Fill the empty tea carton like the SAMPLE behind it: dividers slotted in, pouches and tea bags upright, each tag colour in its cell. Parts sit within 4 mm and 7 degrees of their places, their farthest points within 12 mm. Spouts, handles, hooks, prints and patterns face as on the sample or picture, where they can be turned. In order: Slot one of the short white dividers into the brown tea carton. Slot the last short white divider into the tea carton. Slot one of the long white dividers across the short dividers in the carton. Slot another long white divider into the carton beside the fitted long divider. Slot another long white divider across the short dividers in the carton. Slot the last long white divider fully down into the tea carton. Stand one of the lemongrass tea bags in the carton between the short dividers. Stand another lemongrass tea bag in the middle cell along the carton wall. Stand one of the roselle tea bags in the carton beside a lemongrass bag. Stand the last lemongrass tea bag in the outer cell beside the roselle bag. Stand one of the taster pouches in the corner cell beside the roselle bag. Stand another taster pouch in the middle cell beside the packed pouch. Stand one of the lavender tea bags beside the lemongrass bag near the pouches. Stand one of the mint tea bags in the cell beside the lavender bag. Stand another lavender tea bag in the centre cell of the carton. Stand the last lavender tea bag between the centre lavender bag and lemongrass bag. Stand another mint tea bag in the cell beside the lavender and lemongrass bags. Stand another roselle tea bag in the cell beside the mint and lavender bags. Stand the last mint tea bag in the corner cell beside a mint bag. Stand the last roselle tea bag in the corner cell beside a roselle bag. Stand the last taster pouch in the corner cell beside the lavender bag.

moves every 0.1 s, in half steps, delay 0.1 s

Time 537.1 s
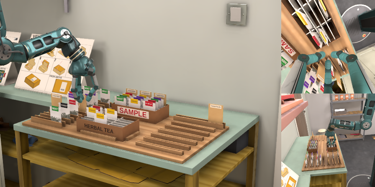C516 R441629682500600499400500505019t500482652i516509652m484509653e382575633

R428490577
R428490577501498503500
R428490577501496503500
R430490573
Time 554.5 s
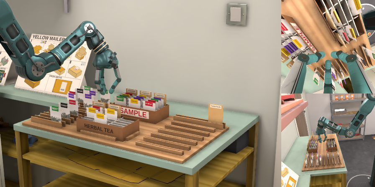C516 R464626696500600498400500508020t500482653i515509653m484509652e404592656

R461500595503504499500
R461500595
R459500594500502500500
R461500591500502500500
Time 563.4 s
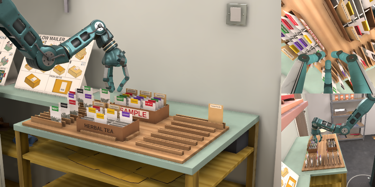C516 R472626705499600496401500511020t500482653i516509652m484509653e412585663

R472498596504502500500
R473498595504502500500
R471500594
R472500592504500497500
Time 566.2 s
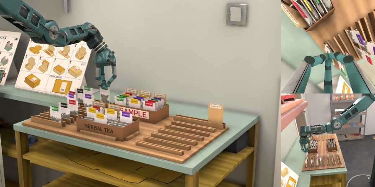C516 R462630739501600500401500512000t500493652i510506652m493504652e411568684

R495426484
R491428467500498500500
R484440443
R477456421
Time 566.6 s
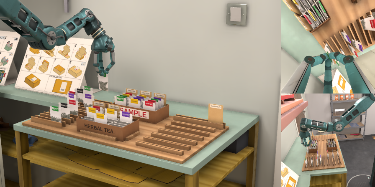C516 R460615732501600501401501511000t500494652i509505652m493504652e408575679

R475476404497498501500
R478494394
R489502391498498499500
R505502388498498499500
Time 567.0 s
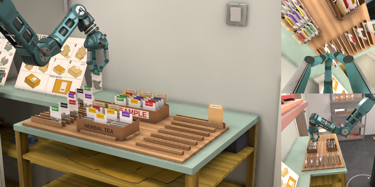C516 R455612710502600501400501510000t500494652i509505652m493504652e404587665

R520502390
R531502394497498501500
R541500397
R548500401498498499500
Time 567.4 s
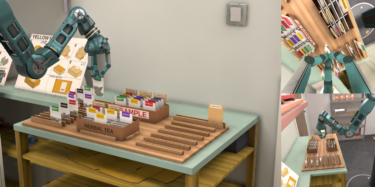C516 R461612687502600500400502508000t500494652i509505652m493504652e404593652

R553500404
R556502403
R556500403
R555502405499498497500
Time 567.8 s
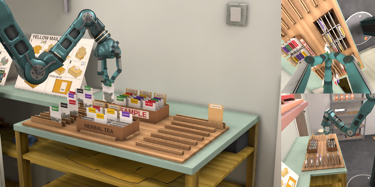C516 R473612666502600500400502508000t500494652i509505652m493504652e409595642

R551510412
R544522424
R529538452
R513548477
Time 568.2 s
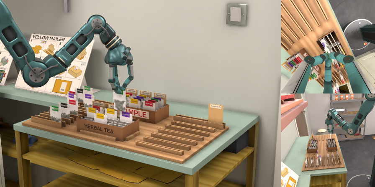C516 R483617650503600500400503507000t500494652i509505652m493504652e411595635

R504536493
R500516500
R499506502
hold
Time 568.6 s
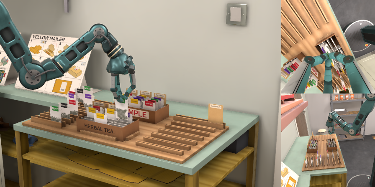C516 R483622649503600499400503507000t500494652i509505652m493504652e408596634

hold
hold
R500506500501496498500
R500514500505494496500
R500522500
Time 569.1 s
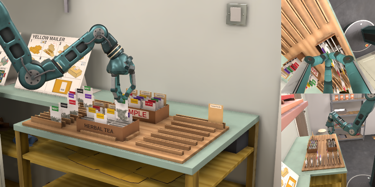C516 R483623649504600500400504505000t500494652i509505652m493504652e407597633

R500528500501498498500
R500538500
R499546502
R501544503
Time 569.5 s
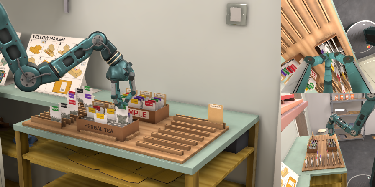C516 R484630649505600501400505504000t500494652i509505652m493504652e404598632

R502536501t500507496i492495495m508496495
R500522500t500502499i497498499m503498499
R500510500t500499500i501500500m499500500
Rt500499500i501501500m499501500
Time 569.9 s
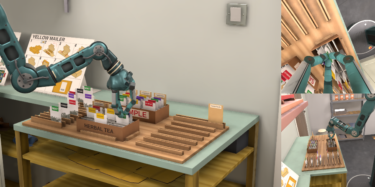C516 R484637649505600501400505504001t500493653i510506653m493504652e402599632

Rt500498500i501501500m498501500
Rt500498500i502501500m498501500
Rt500496500i503502500m497502500
hold
Rt500496500
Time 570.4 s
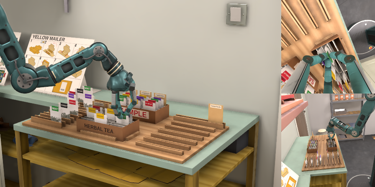C516 R484637650505600501400505504009t500489653i513508653m490506652e402599632

Ri499500500m498501500
R500496500i498499500
R500484500
R498468504t500497500i501501500m497501500
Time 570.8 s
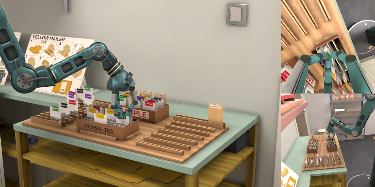C516 R484636649505600501400505504012t500486653i513508653m488507652e403599632

R489454519t500496500i503502500m496502500
R479450539
R467466564
R457486581499500502500
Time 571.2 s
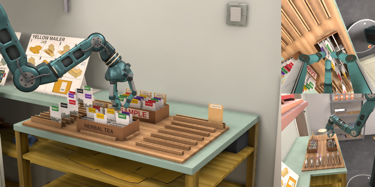C516 R480627655505600501400505504019t500482653i515509653m485509652e403598635

R451498589500500504500
R450500591
R450500591
R451498592499500502500
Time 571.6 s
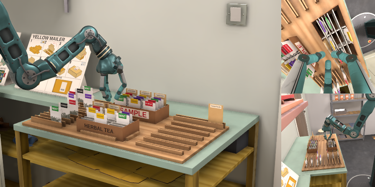C516 R470626675504600501400504504020t500482653i516509653m484509652e400598642

R451498592500500504500
R451500592
R450500591
R450500591499498502500
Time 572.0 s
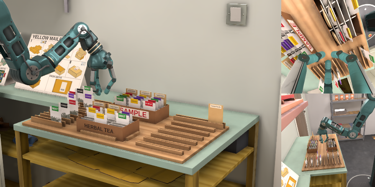C516 R459626695502600501400502504020t500482653i516509653m484509652e399595652

R450498591501498503500
R453498586501500503500
R462498573
R472500555501500503500
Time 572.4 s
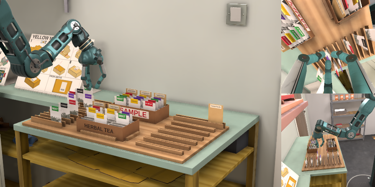C516 R448626714501600500400501503020t500482653i516509653m484509652e398591663

R483500532
R493498512
R499500502500500500500
hold
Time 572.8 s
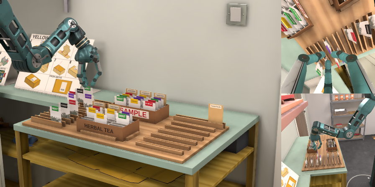C516 R445625720500600500400500503020t500482653i516509653m484509652e398589665

R500500500
hold
R500502500
R501514498500502500500
R503528499
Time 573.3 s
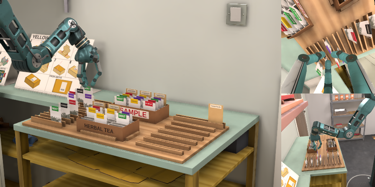C516 R445627720500600500400500504020t500482653i516509653m484509652e398590665

R503542499500502500500
R503548499500502500500t500504500i497498500m502499500
R500540500t500506500i495497500m504498500
R500526500t500506500m504498500
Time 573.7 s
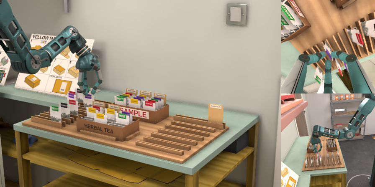C516 R446636720500600500400500505015t500485653i514508653m485508653e397591664

R500512500t500506500i495497500m504497500
Rt500506500i495497500m505497500
Rt500506500i495497500
Rt500500499i499500499m505497500
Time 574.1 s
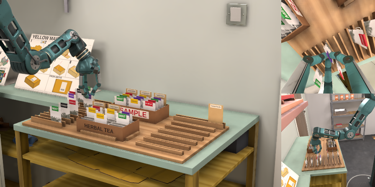C516 R446637720500600500400500505005t500491654i510506654m490506653e397591663

Rm506497499
Rt500501499i497498498m504498499
R500498500t500507498i491495496m505497497
R500484500t500510496i487492494m508495494
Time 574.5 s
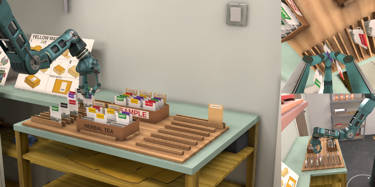C516 R446637720500600500400500505003t500491653i511506654m493504653e397591663

R500466500t500511495i485491492m511494493
R500448500m510494493
R500436500
R502430501
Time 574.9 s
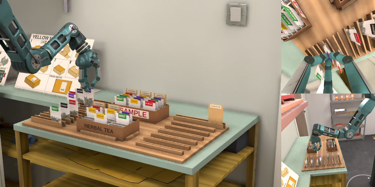C516 R446627720500600500400500505000t500493652i509505653m493504652e398590665

R501432498
R503436490
R508446477
R519468449
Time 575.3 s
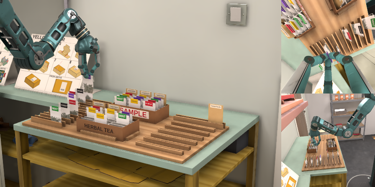C516 R446613717500600500400500505000t500493652i509505653m493504652e400587668

R530488421
R536500406498500499500
R538500402
R536500401498502499500
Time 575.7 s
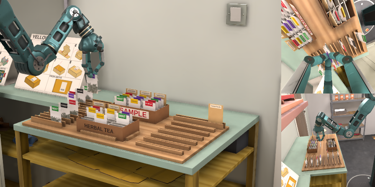C516 R454612698501600500400501505000t500493652i509505653m493504652e402592657

R536500401
R536502401
R536500401499500497500
R538500402
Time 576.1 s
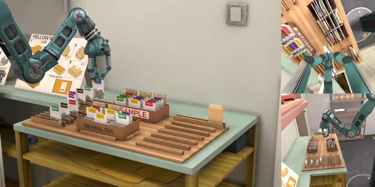C516 R462612677501600500400501506000t500493652i509505653m493504652e403596646

R536502406
R529512422
R522524444
R510540469
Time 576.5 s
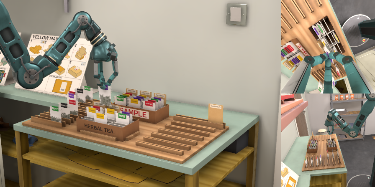C516 R468614660502600500400502506000t500493652i509505653m493504652e403598638

R503548490
R498534499
R500514500
R500504500
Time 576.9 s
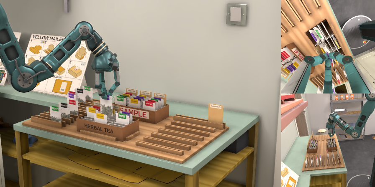C516 R469621658502600499400502506000t500493652i509505653m493504652e399599636

hold
hold
hold
R501508503498500499500
R503518504496498500500
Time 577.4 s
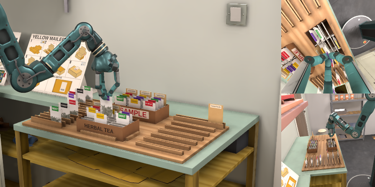C516 R469622658502600499400502506000t500493652i509505653m493504652e399599636

R502526501
R502530501
R500538500
R500544500
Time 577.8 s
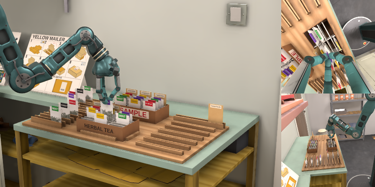C516 R469628659502600497400502505000t500493652i509505653m493504652e397600635

R500542500
R502534501t500507496i490494494m507496495
R502522501t500502499i496498498m503499498
R500510500t500499500i501500500m499500500
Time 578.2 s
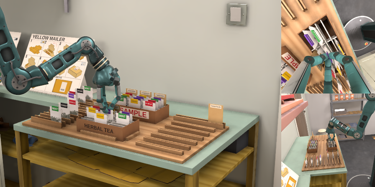C516 R469636659502600497400502505000t500493652i509505653m493504652e395601634

Rt500499500
Rt500498500i501501500m498501500
Rt500497500i501501500m498501500
Rt500494500i503502499m495503500
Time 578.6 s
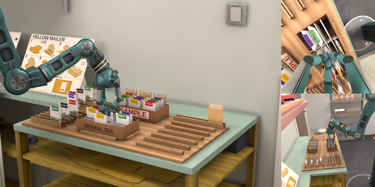C516 R469637659502600497400502505004t500491653i511507654m491505652e394601634

hold
Ri501501499m497502500
R500500500
Ri499499500
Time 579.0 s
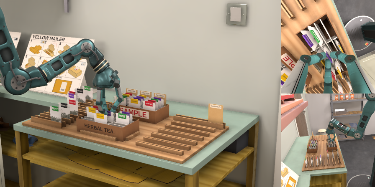C516 R469637659502600497400502505013t500486653i513508653m487507652e394601634

hold
hold
R500498500
R500484500
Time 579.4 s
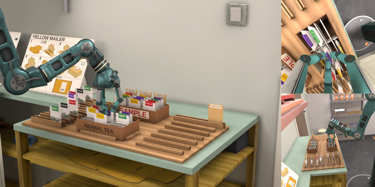C516 R469637659502600497400502505012t500485653i512507653m487507652e394601634

R498468504t500497500i502501500m498501501
R489456517t500496500i503502500m497502501
R478452531500502500500m497502500
R465466556500504500500
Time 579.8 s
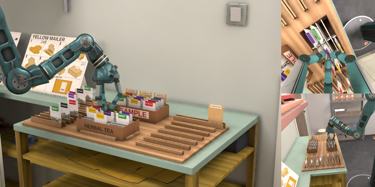C516 R468630661502600498400502505017t500482653i514508653m485508653e396600636

R454486575501506503500
R446496585501506503500
R444500585502506501500
R445500584502506501500
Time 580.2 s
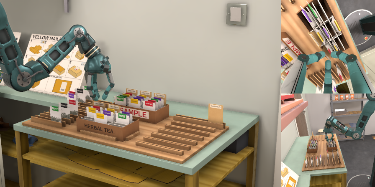C516 R458626677502600498400502509020t500482653i515509653m484509652e395599642

R446500585502506501500
R446500585502506501500
R446500585502506501500
R445500584
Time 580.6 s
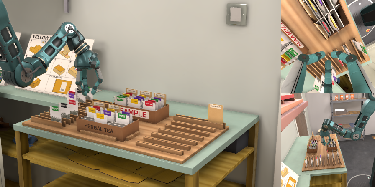C516 R446626695502600499401502514020t500481653i515509653m484509652e393597651

R445500584501504503500
R447498583501506503500
R449498579502506501500
R457500565502504501500
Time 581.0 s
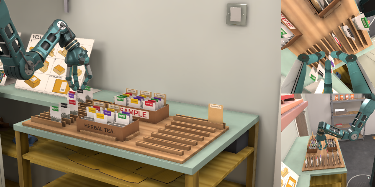C516 R434626714501600499402501518020t500481653i515509653m484509652e391593663

R468500549502504501500
R483498527
R494500511
R499500502
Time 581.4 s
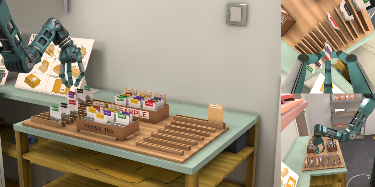C516 R428626723501600499402501520020t500481653i515509653m484509652e390590668

hold
hold
hold
R500514500t500501500i498499499
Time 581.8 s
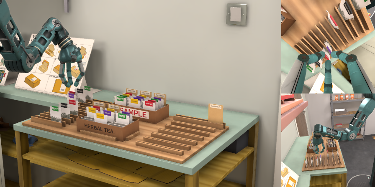C516 R428626723500600500402500520020t500481653i515509653m484509652e390590668

R501528498500498500500t500504498i494497497m505497498
R501540498t500503500i498499500m502499500
R501544498t500501499i499499499m501499499
R501538498t500504499i496497498m504498498
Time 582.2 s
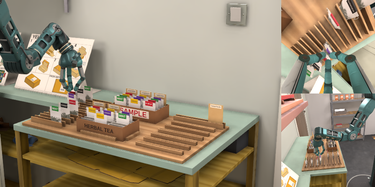C516 R428634723500600500402500519014t500484652i512507652m486508652e389591666

R501526498t500503501i497498501m503498501
R500512500m502499501
Rt500498501i503502502m501499502
Ri503502500m504498501
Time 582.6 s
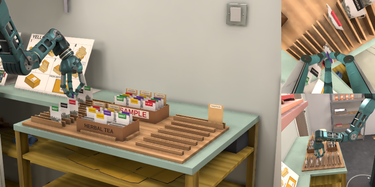C516 R428637722500600500402500519009t500487653i511506653m489507652e389592665

Rm504498500
Rm505497500
Rm505497500
Rt500504499i495497498m504498498
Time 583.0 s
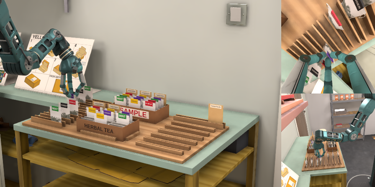C516 R428637723500600500402500519009t500485653i514508653m493504653e389592665

Rt500503500i497498500m503498499
Rt500505500i498499500m501499500
Rt500504500i501500500m500500501
Rt500505500
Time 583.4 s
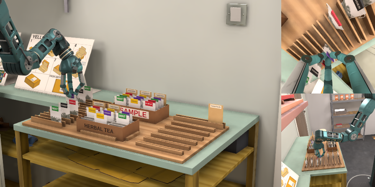C516 R428637723500600500402500519004t500489653i513507653m495503653e389592665

Rt500505500
Rt500506500m500500499
Rt500503498i495497498m506496497
Rt500506495i491495495m511494493
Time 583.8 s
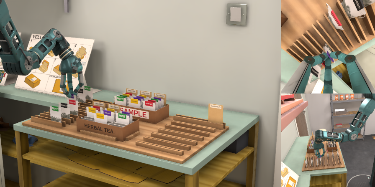C516 R428637723500600500402500519003t500492654i513507652m494504654e389592665

R500498500t500508494i488493494m514492492
R500484500
R500466500
R500448500
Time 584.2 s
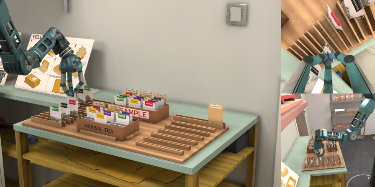C516 R428634723500600500402501519000t500492652i510506652m495503653e389592665

R502436496
R507430488499498502500
R514430478
R524438461
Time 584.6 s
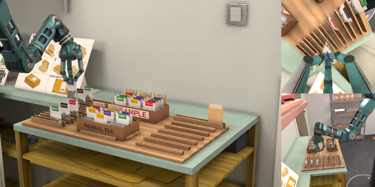C516 R429619720500600500402500518000t500492652i510506651m495503653e391590667

R535450441497496501500
R543470423
R549488415497496501500
R552498410497494501500
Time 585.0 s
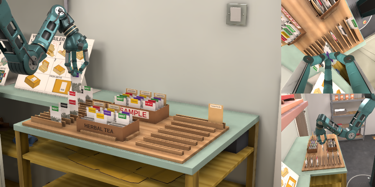C516 R438612705499600499401500516000t500492652i510506651m495503653e395592661

R552500410498494499500
R552500410496494498500
R552500410496496500500
R552500410497496501500
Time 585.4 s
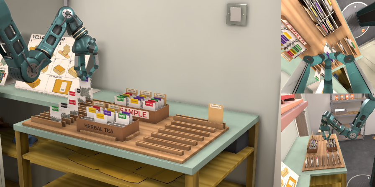C516 R450612685500600497401500512000t500492652i510506651m495503653e399596650

R551500412497494501500
R552500410
R551502412496496498500
R545512419496496500500
